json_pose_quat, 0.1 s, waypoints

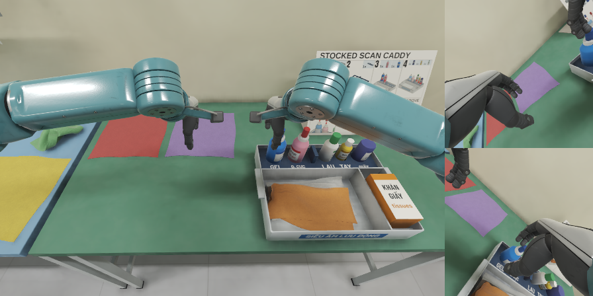R 498 -125 213, 0 0 -100, 100 -1 0, 55, tips 15 12 124, 21 82 125, 4 82 125. L 500 77 212, 0 0 -100, -100 1 0, 55, tips 15 -12 125, 21 -82 126, 4 -82 126. Base. Head 0 49. Camera 135 0 577, 66 0 -75, 0 -100 0
{"right": {"position": [0.498, -0.125, 0.213], "rotation": [0.002, 0.712, 0.702, 0.000], "gripper": 0.055, "thumb": [0.015, 0.012, 0.124], "index": [0.021, 0.082, 0.125], "middle": [0.004, 0.082, 0.125]}, "left": {"position": [0.500, 0.077, 0.212], "rotation": [0.000, 0.704, -0.710, -0.003], "gripper": 0.055, "thumb": [0.015, -0.012, 0.125], "index": [0.021, -0.082, 0.126], "middle": [0.004, -0.082, 0.126]}, "base": [0.000, 0.000, 0.000], "head": [-0.001, 0.851]}

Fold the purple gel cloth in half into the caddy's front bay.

{"right": {"position": [0.498, -0.126, 0.213], "rotation": [-0.001, 0.712, 0.702, -0.003], "gripper": 0.056}, "left": {"rotation": [0.000, 0.704, -0.710, 0.004]}, "base": [0.055, 0.056, -0.004], "head": [-0.003, 0.851]}
